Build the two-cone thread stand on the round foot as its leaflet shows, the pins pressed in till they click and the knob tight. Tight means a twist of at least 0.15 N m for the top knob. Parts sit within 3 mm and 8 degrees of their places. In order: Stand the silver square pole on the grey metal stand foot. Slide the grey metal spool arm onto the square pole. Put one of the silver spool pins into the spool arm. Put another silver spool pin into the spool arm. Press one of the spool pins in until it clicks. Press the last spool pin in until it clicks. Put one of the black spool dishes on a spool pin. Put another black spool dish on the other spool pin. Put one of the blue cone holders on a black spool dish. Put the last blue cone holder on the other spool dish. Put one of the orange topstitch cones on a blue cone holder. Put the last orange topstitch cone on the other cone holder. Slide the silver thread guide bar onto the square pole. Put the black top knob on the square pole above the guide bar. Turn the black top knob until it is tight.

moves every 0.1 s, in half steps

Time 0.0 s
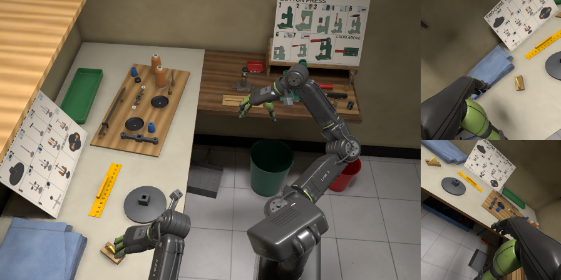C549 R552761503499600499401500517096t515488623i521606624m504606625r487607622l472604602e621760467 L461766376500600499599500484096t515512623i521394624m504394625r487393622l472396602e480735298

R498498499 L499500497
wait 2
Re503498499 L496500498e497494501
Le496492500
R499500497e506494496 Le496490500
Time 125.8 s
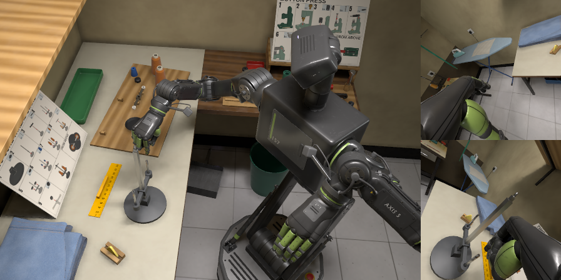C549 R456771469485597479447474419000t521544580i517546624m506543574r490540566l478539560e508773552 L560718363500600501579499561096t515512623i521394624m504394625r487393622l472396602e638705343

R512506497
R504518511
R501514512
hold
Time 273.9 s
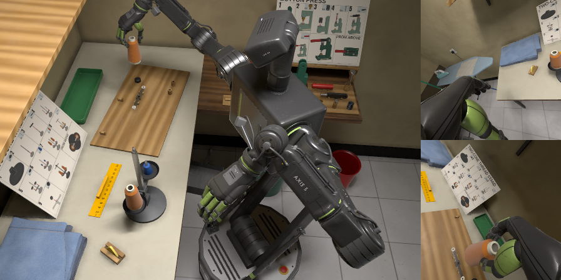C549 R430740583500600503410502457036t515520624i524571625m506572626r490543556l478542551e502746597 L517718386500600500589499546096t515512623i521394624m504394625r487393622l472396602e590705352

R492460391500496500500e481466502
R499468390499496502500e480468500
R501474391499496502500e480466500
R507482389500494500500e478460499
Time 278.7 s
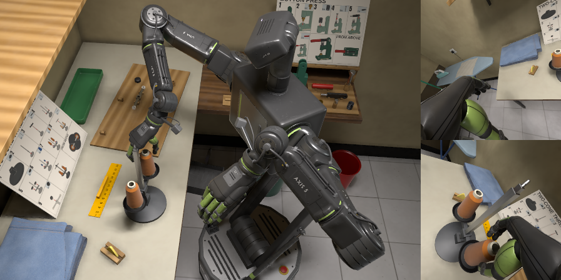C549 R454777469502600503418504443053t515512625i524580625m507581626r490542558l478541552e459695550 L517718385500600501589499546096t515512623i521394624m504394625r487393622l472396602e590705352

Rt501500500m500501499r500499506l501499505
Rt500501500m500499499
Rt500501500r500499504l500500502
Rr500500502l500500502
Rr500500502
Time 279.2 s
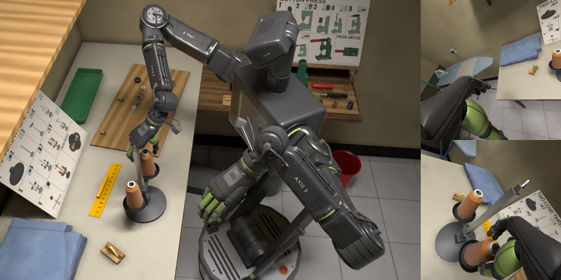C549 R454776469502600503418504443054t515512625i524581625m507581625r490540565l479539558e459695550 L517718385500600501589499546096t515512623i521394624m504394625r487393622l472396602e590705352

Rl500500502
hold
hold
R502498505
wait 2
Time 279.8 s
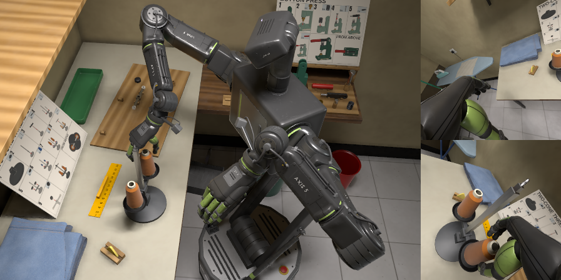C549 R454776469502600503418504443054t515512625i524581625m507581625r490540566l478539560e459695551 L517718385500600501589499546096t515512623i521394624m504394625r487393622l472396602e590705352

R501498503
hold
R501496503
R502478501
R501454503
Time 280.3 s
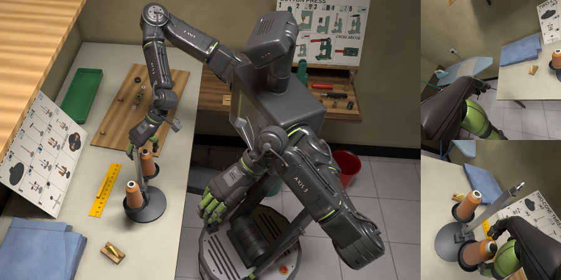C549 R454773469502600503418504443054t515512625i524581625m507581625r490540566l478539560e460694551 L517718385500600501589499546096t515512623i521394624m504394625r487393622l472396602e590705352

R495442522500502500500
R486444546t500505500i500495500m500496500
R474470572m500495500
R466502590i500495500m500495500e540552600
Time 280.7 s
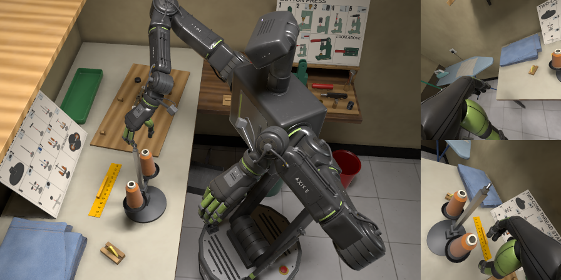C549 R451765478502600503417504444047t515516625i524577625m507578625r490540566l478539560e467692565 L517718385500600501589499546096t515512623i521394624m504394625r487393622l472396602e590705352

R462522599500502500500t500504500i500495500m500495500e546572602
R461524601t500504500m500496500e555576593
R464524600502504501500t500501500i500499500m499500500e560582585
R467524597502506501500t500506499i500497500m500497500r500500499l501500499
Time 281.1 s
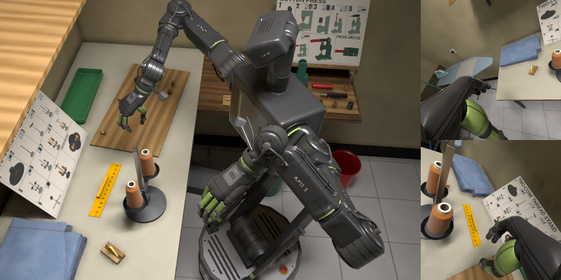C549 R442770499503600502416503445039t515519625i524573625m506573625r490540566l478539560e479709586 L517718385500600501589499546096t515512623i521394624m504394625r487393622l472396602e590705352

R471528599502510501500t500503499i500498500m500499500r500499500l501500500
R475530599502512501500t500508498i500496499m500496499r500500499l500500499
R480532598502514501500t500499500i500501500m500501500r500500501l500500501e572600535
R481532599500516500500e574590525
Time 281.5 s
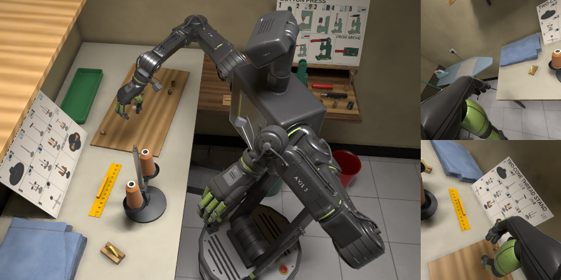C549 R434777523503600502411503454032t515524624i524571625m506572625r490540566l479539559e494731597 L517718385500600501589499546096t515512623i521394624m504394625r487393622l472396602e590705352

R486536599502520501500m500501501
R489536598501522503500
R491538597501526503500
R494540596502528501500
